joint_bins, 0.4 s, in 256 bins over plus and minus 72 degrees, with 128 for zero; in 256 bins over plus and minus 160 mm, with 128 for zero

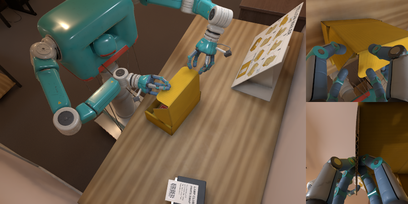R joints 66 39 -76 121 -23 -74 -44, 528 -37 230, 94 35 3, -22 66 -72, 1, tips 0 -7 122, 8 0 123, 0 8 123, -7 0 123. L joints 78 38 -41 67 -81 91 3, 569 115 240, -3 -55 -84, 76 -56 34, 53, tips 0 34 122, 32 0 122, 0 -33 123, -32 0 123. Torso joints 389. Base. Camera 890 -416 939, -43 34 -83, 75 66 -12

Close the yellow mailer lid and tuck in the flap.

121 125 121 117 95 131 137 0 128 128 128 128 128 128 128 128 128 128 128 128 126 125 126 124 130 129 128 111 128 131 130 135 128 130 128 122 130 121 128 130 128 128 128 128
